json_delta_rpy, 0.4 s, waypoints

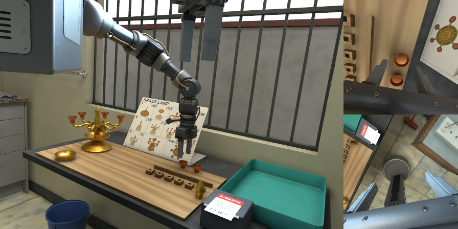R 351 -164 466, 0 0 -100, 0 -100 0, 110. L 537 416 82, 0 0 -100, 73 68 0, 60. Camera 215 -570 437, 24 95 -18, 97 -23 8

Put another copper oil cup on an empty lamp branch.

{"right": {"position": {"x": -0.1, "y": -0.1, "z": -0.1}, "rotation": {"roll": 0.0, "pitch": 0.0, "yaw": -0.1}}, "left": {"position": {"x": 0.8, "y": 2.3, "z": -45.7}, "rotation": {"roll": 0.5, "pitch": -0.3, "yaw": 0.1}}}
